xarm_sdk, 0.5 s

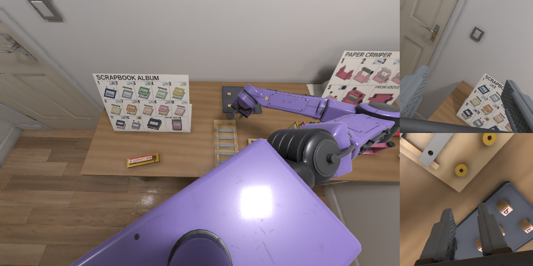R 349 -431 883, 20 -16 -97, 94 32 14, 30. L 330 436 1260, 96 -27 -7, -23 -92 32, 94. Base. Head -33 64. Camera 101 -33 1528, 36 -24 -90, -54 -84 0
right.set_servo_cartesian([348.6, -430.9, 883.5, 171.8, 12.4, 107.0])
right.set_gripper_position(273)
left.set_servo_cartesian([330.3, 435.8, 1260.4, 102.4, -71.0, 62.6])
left.set_gripper_position(850)
base.move(0.0, 0.0, 0.0)
head.move(-33.0, 64.3)

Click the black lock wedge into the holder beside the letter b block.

right.set_servo_cartesian([346.1, -551.9, 866.7, 179.0, 19.3, 117.0])
left.set_servo_cartesian([330.6, 435.5, 1260.5, 102.5, -71.0, 62.6])
head.move(-32.8, 64.2)
